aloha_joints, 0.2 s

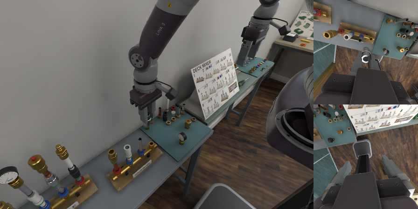R joints -13 2 18 126 0 34 13, 327 -124 383, 0 0 -100, 0 -100 0, 94. L joints 20 28 32 88 1 32 -17, 438 324 272, 0 -1 -100, 7 -100 1, 24. Torso joints 945. Base. Camera 124 585 677, 54 -53 -65, -69 -72 1
[0.347, 0.490, 0.553, 1.545, 0.014, 0.561, -0.289, 0.26, -0.234, 0.040, 0.319, 2.198, 0.001, 0.585, 0.233, 1.00, 0.945, 0.000, 0.000, 0.000]

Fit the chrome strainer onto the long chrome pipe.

[0.393, 0.594, 0.551, 1.461, 0.001, 0.534, -0.391, 0.00, -0.234, 0.039, 0.319, 2.198, 0.000, 0.585, 0.234, 1.00, 0.945, 0.000, 0.000, 0.000]
